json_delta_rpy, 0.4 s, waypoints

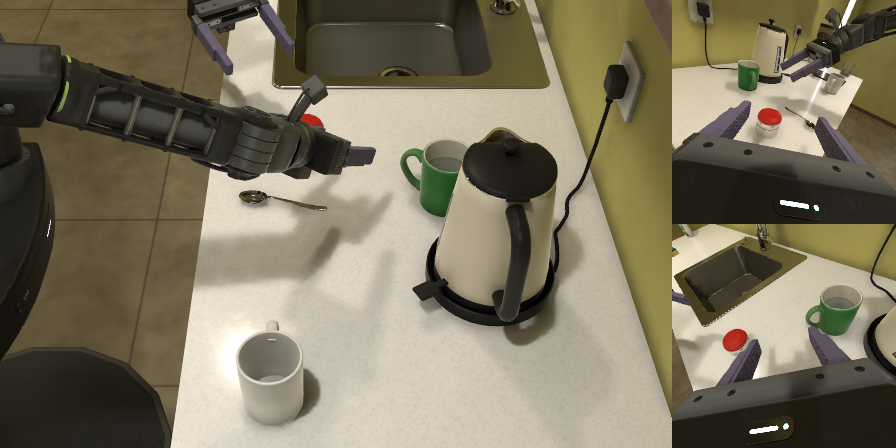R 641 59 129, 44 67 -59, 84 -55 0, 75. L 508 275 138, 51 -82 -27, -85 -53 2, 101. Camera 620 -889 925, 1 70 -71, 100 -1 0

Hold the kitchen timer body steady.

{"right": {"position": {"x": -63.6, "y": 111.5, "z": -9.3}, "rotation": {"roll": 0.7, "pitch": -0.3, "yaw": 23.1}, "grip": 0.72}, "left": {"position": {"x": 57.2, "y": -26.5, "z": -55.6}, "rotation": {"roll": 12.7, "pitch": 7.0, "yaw": -11.8}, "grip": 0.85}}
